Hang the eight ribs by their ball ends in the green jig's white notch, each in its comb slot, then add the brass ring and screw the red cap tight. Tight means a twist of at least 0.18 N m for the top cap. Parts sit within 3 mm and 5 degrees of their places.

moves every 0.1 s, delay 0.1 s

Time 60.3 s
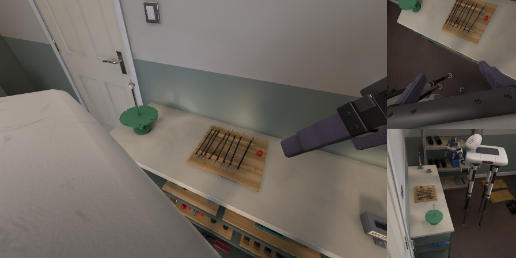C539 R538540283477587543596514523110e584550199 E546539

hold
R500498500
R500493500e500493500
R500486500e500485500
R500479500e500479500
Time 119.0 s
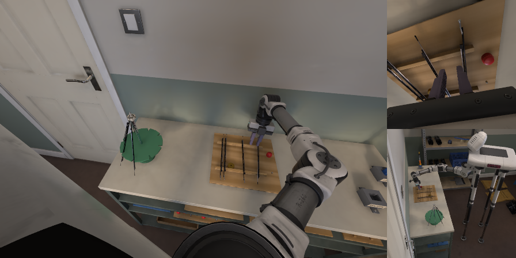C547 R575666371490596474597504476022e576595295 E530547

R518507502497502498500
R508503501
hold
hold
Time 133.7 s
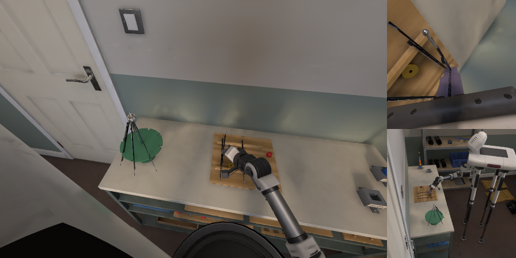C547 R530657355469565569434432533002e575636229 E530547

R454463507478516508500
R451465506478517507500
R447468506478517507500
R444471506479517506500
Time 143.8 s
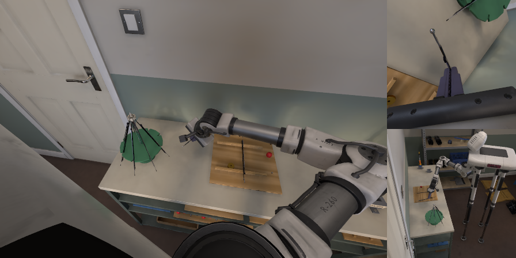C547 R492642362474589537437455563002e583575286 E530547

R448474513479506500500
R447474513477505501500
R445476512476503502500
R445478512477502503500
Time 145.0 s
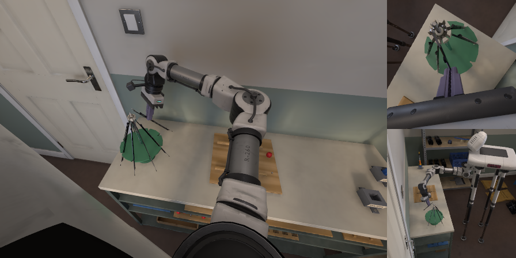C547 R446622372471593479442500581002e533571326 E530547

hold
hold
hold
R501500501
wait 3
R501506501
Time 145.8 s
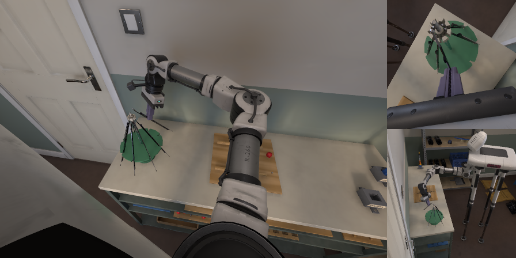C547 R447622373471594480442500582002e533571326 E530547

R502512502499500500500
R503515502
R502514502
R501510500
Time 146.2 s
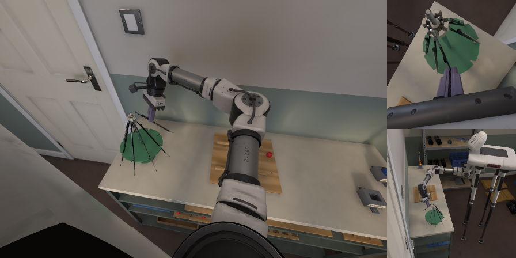C547 R447626373471593479442501582002e533573326 E530547

R499507499
R497504498
R495502497
R494501496500500501500
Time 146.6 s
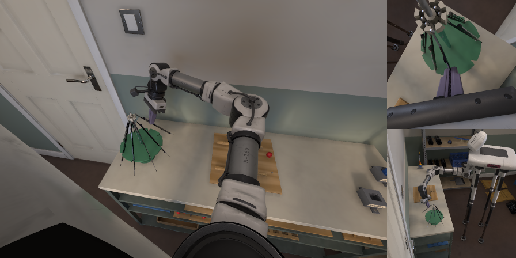C547 R447629373471593479442501582002e533575326 E530547

R495501496499500502500
R496502497498500503500
R496504497497500504500
R496505497496500505500
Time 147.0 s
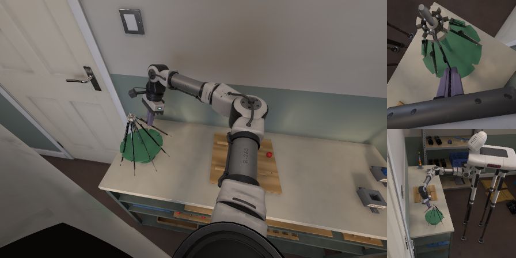C547 R445630372469592478442500582002e533576327 E530547

R496506497496500505500
R496505498497500505500
R497504498498500504500
hold
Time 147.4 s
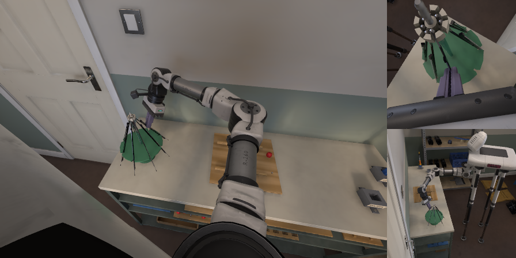C547 R443632370462588473442500581002e534581326 E530547

hold
hold
R500500500500500500510
R500500500500500500507
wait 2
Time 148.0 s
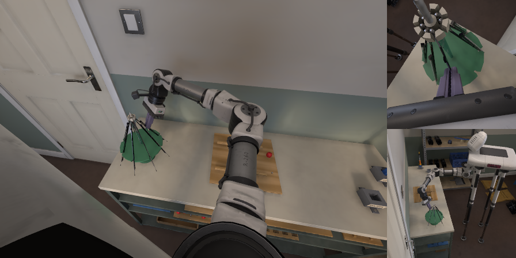C547 R443633370461588472442500582002e534582326 E530547

hold
hold
R502496501
R505489504
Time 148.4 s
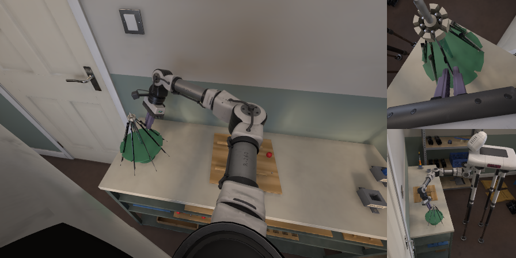C547 R443633370461588472442500581008e534582326 E530547

R515487504504501498500
R531492501513501496500
R546501496520501495500
R556508491524501494500
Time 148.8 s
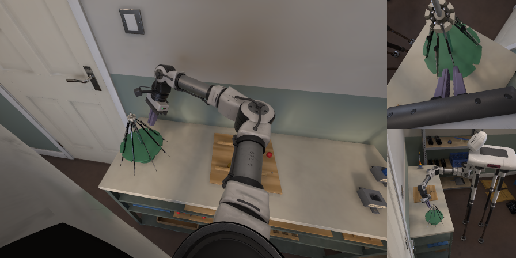C547 R450629371463591480443495582008e541578324 E530547

R560513488525501494500
R561514487524500494500
R560515487524500494508
R560516486524499494500
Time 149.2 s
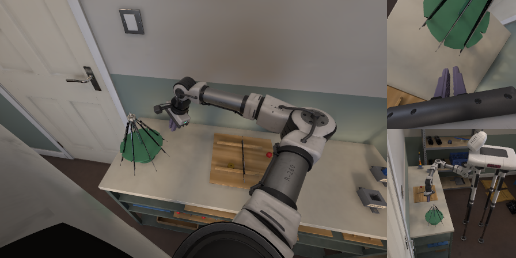C547 R475634367471595514442471576008e566572307 E530547

R559516485523498495500
R558516484523497496500
R557517483523495496500
R556517482522494497500
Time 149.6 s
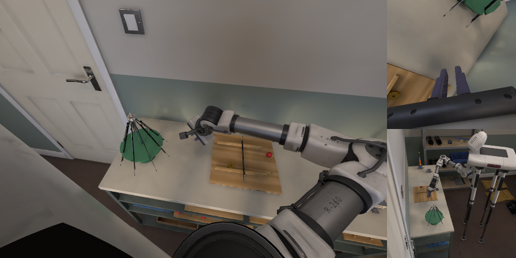C547 R500641361477586546438451561016e586573281 E530547

R555518482520493498500
R554519481519492498500
R554520479517492498500
R553521477514491499500
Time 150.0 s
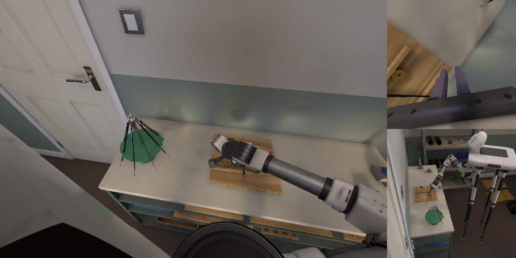C547 R524648353473569567431438537016e595583247 E530547

R553522477510491500500
R553523477507492500500
R550521478505494500500
R543517481
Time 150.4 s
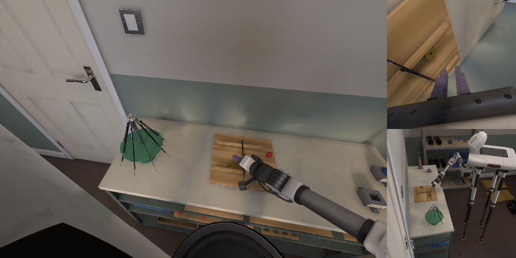C547 R546658344465557574427434517016e595575229 E530547

R533512486501498500500
R521508491
R512505495
hold
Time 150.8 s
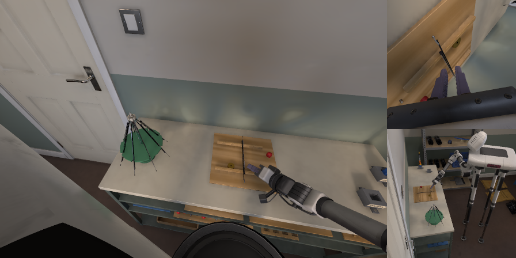C547 R561663337462555574426433512016e594568229 E530547

hold
hold
hold
R496507510
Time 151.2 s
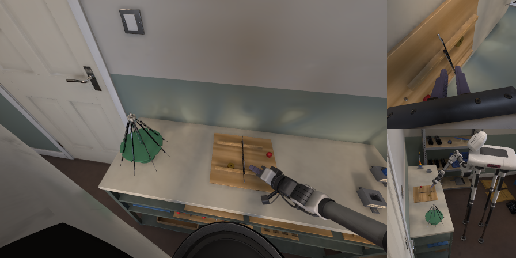C547 R562664337462555574427433513016e594567229 E530547

R493513519500499500500
R492515520
R494513515500500500500
R494511511
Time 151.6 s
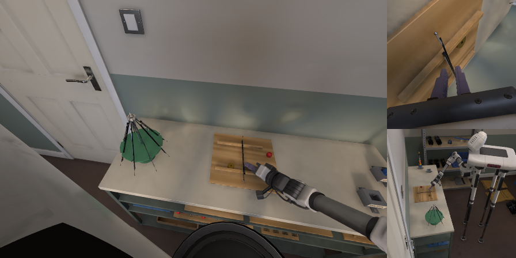C547 R560669343462555574427433512016e595573235 E530547

R495509510
R496507507
R498504504
R500502502
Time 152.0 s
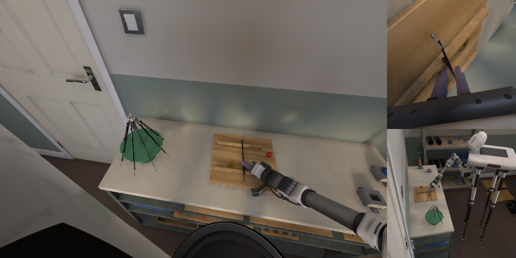C547 R558672347462555574427433512016e596578238 E530547

hold
hold
R500500500500500500484
hold
hold
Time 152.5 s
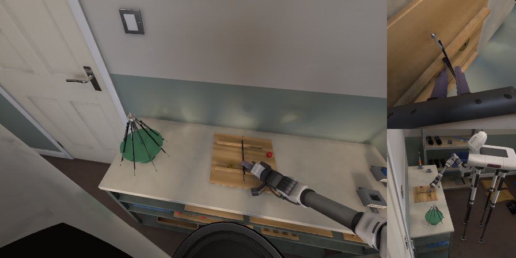C547 R558673348462555574427433512016e596579238 E530547

hold
hold
hold
hold
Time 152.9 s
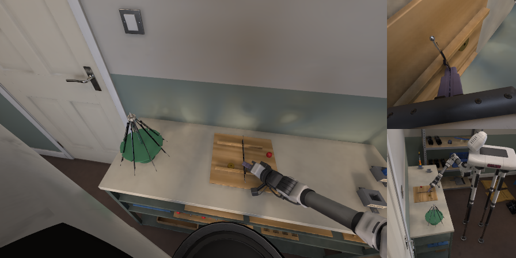C547 R558672348462555574427433512001e596579238 E530547

hold
hold
R500492500
R498483501
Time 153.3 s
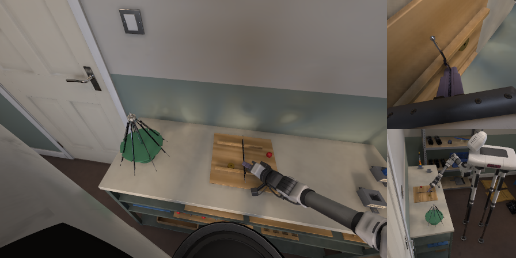C547 R558672347462555574427433512002e596579238 E530547

R487474507496503497500
R473469513492505495500
R461468517490505494500e499485516
R455471520490505494500e498488530
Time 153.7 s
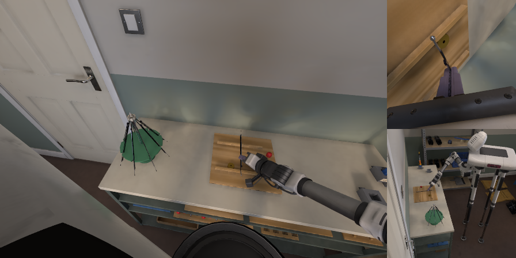C547 R550661351468563571424438521002e595573239 E530547

R452473522490504494500e496486542
R451474522490502494500e489479555
R450475521490501494500
R449476521489501494500
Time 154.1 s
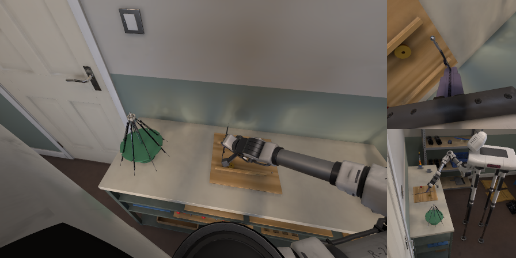C547 R530649360477575562420449533002e593565256 E530547

R449477521489500494500e471472561
R448477521488499495500e469484557
R448478520488498495500e467490553
R447479519488497495500e466502552
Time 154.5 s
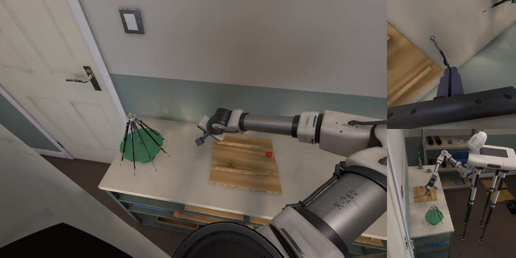C547 R507639368484586548417462540002e582554282 E530547

R447480519487496495500e463505550
R446482518486495496500
R445482517485494496500
R445483516484493496500
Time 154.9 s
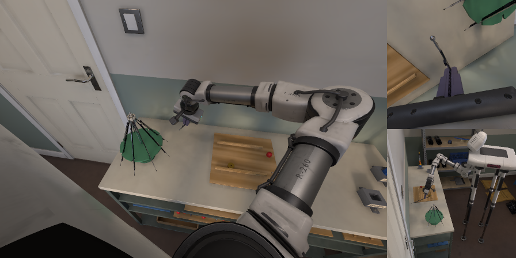C547 R484631376488595529412476541002e565555303 E530547

R444484515484492496500
R443486513483491496500
R441488509482489497500
R442490505481488498500
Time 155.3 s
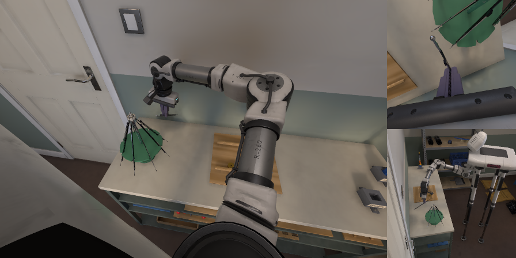C547 R460624381491600502406491533002e539557321 E530547

R448493500483489498500
R457495496487491498500e435509510
R470497495492494499500e455505504
R482498495495497500500e475503501
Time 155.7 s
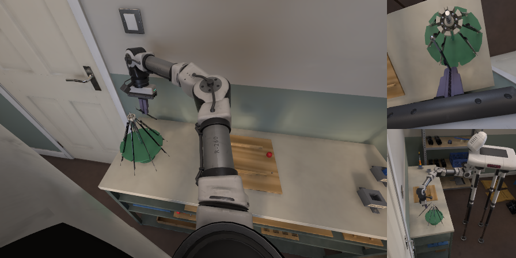C547 R439621380496597478402500519002e509563329 E530547

R493500497
hold
R500500500500500500500
R500500500
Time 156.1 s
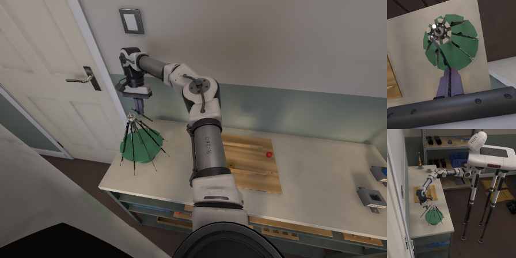C547 R436621379496597475401500517002e502564330 E530547

R500501501
R500507502
R500512503
R499515503499500501500
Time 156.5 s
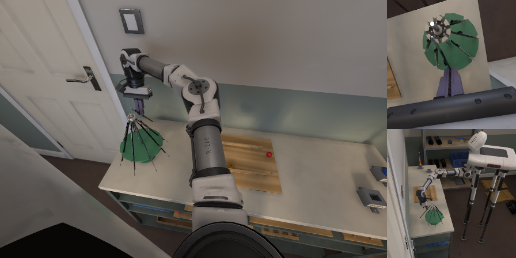C547 R436623380496597475401500517002e502565330 E530547

R499515503
R500512501
R500508499
R500503496
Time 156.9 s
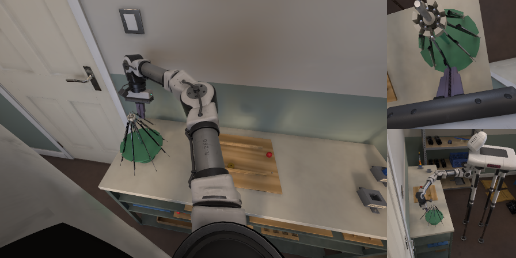C547 R436629381495596474401500517002e501568330 E530547

R499501495
R499500494
R499501494499499500500
R499503494497499500500
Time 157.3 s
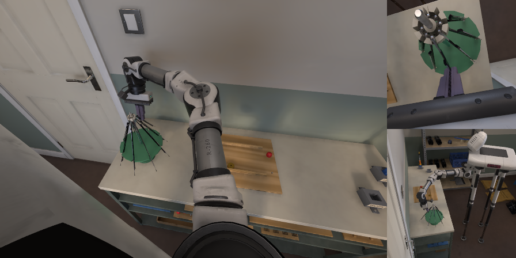C547 R435629378495596474401500517002e503568330 E530547

R499505495494500501500
R499506495493500501500
R499506495493500501500
R499505495495500501500
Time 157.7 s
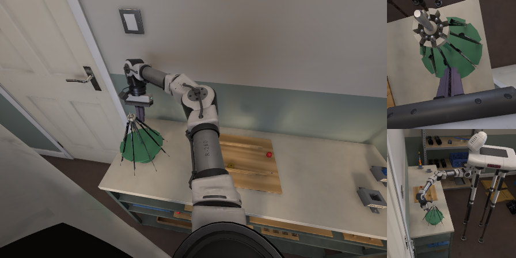C547 R435631376494594466401500516002e501571330 E530547

R499503497496500501500
hold
hold
hold
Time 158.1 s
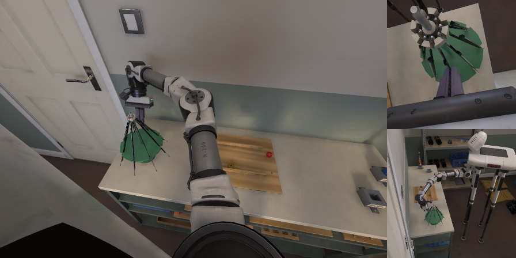C547 R435632375493592461401500516002e500573331 E530547

R500500500500500500510
R500500500500500500507
hold
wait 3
R501496502
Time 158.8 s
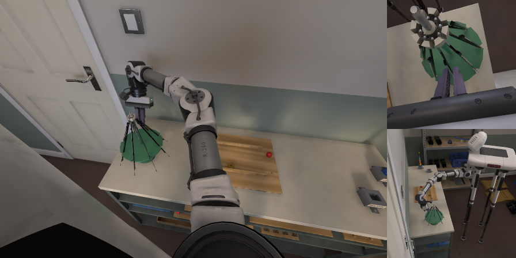C547 R435632375493592461401500516008e500573331 E530547

R501489505
R501485507502505500500
R501486507505513501500
R504489507507520503500
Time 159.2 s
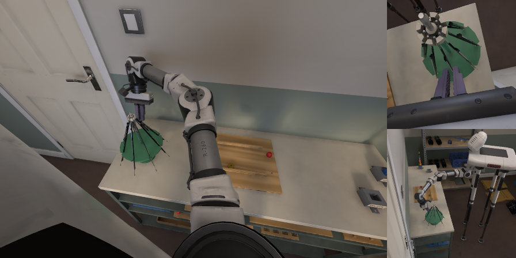C547 R435628377491593464402499521008e499572330 E530547

R507492506508524504500
R510495505508526504500
R514498503507526503500e544485492
R518501502507526504539
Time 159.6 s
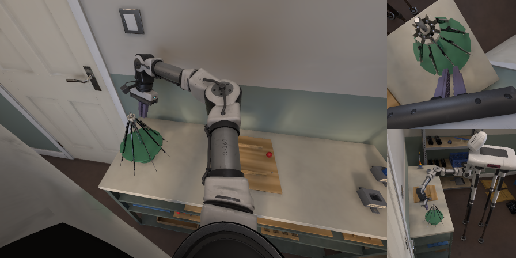C547 R438625380477595480416491553008e516566329 E530547

R521503501506526504500
R524505499505526505500
R526507498505526505500
R529508497505526505500
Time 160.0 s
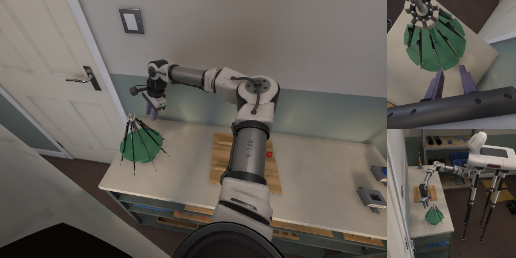C547 R448627380467594500443480580040e535561324 E530547

R531509495504526505500
R533511494503526505500
R535513493503526506500
R537514491503526506500e532492475
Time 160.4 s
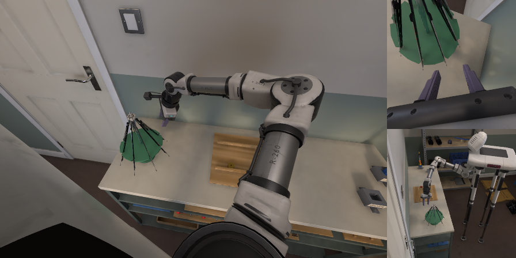C547 R461631378464591519479472594047e551555315 E530547

R538514489502526506500e535504475
R538514488502526507500e534509474
R538515488502526507500e529505474
R539516487502526507500e525502474
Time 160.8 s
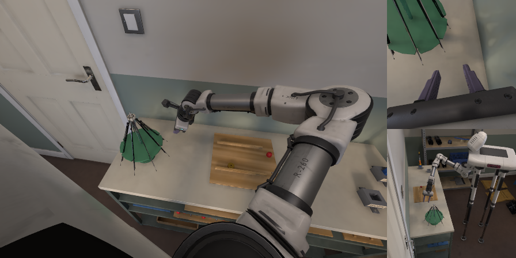C547 R478637373466587536518469593047e565554304 E530547

R540516486501526508500
R540517484501526508500
R540517483501526508500
R540517483501526508500
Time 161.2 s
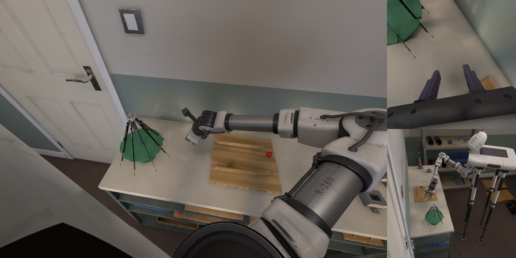C547 R495644367473583549555471579047e577558291 E530547

R540516483501526508500
R540516482501526508500e523537460
R539517482501526508500
R539518481501526508500
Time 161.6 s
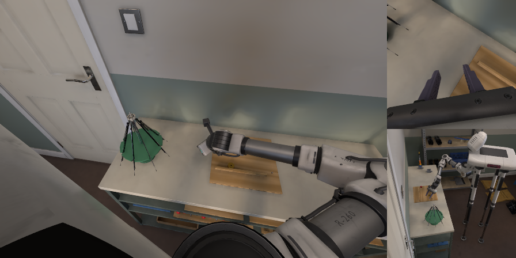C547 R512651360484579559583478551047e589574275 E530547

R539517481501526509500e511536456
R538517481501526509500e507533457
R538518481501525508500e503532458
R536518483501523507500e500530461
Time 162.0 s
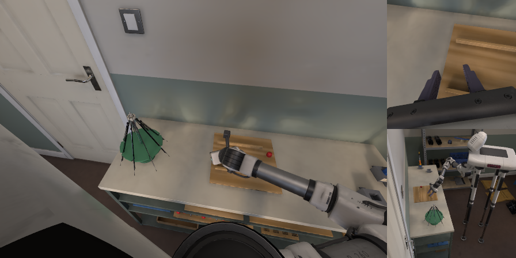C547 R528659352497577564598490516047e594589256 E530547

R532517486501520507500
R524513491500516505500
R516509494500511503500
R509505497500506502500
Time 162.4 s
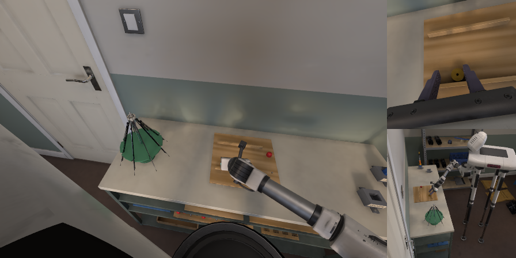C547 R541665346508577564599499489047e593601241 E530547

R504502499
hold
hold
R501508500
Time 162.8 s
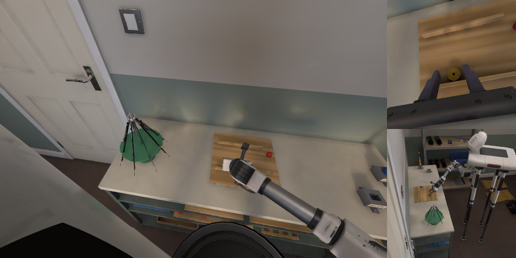C547 R542666346509577564599500485047e593602239 E530547

R501515501500499500500
R501518503
R500517505e498507506
R501513504e498505506
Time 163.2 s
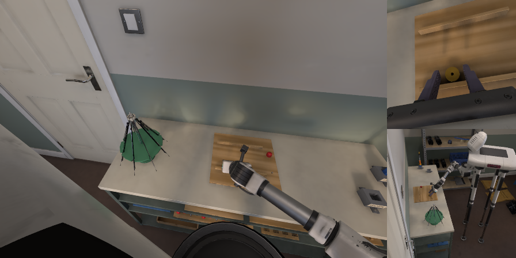C547 R543672347509577564599500486047e592605239 E530547

R500508503
R500503501
R500501500
hold
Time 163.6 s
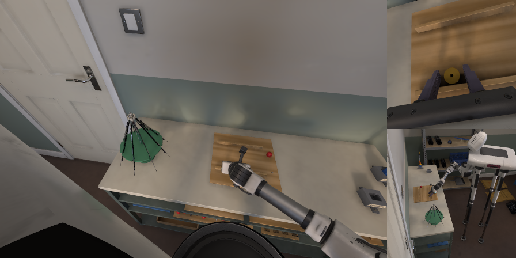C547 R543675348509577564599500486047e592607241 E530547

R500500500500500500460
R500500500499500500460
R500500500500500500460
R500500501500500500460
R500500500500500500490
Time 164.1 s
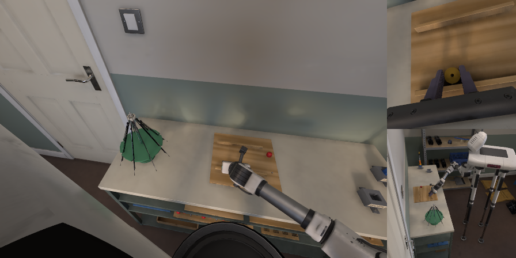C547 R543675348509577564599500486032e592607241 E530547

R500500500500500500490
R500500500500500500490
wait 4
R500492500
R497481501
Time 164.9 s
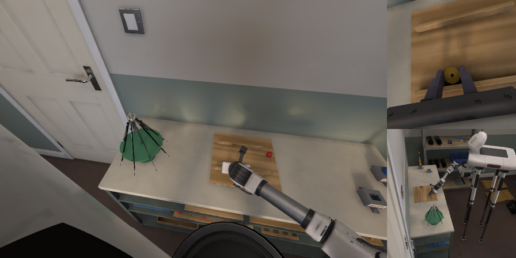C547 R543675348509577563599500486032e592607241 E530547

R483470502499498500500
R466463504499496499500e503485527
R453461506499494499500e500488539
R447461507499494500500e497488547
